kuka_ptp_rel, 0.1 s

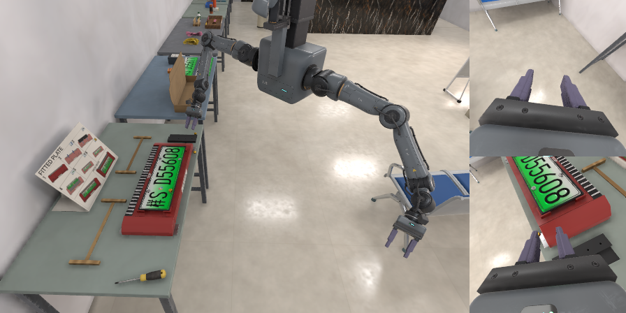R joints 32 95 -85 120 9 -5 -111, 399 -392 144, 68 34 -65, 44 -90 -1, 34. L joints -5 91 -62 51 34 30 -66, 354 845 178, 79 7 -61, 9 -100 0, 56. Torso joints 544. Base. Camera 1172 786 1100, -53 -54 -66, -71 70 1

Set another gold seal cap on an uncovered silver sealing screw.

R: PTP_REL {A1 -1.90, A2 0.79, A3 -2.31, A4 -1.69, A5 4.24, A6 3.43, A7 -1.20}
L: PTP_REL {A1 0.01, A2 -0.01, A3 0.01, A4 -0.05, A5 -0.02, A6 0.04, A7 0.00}
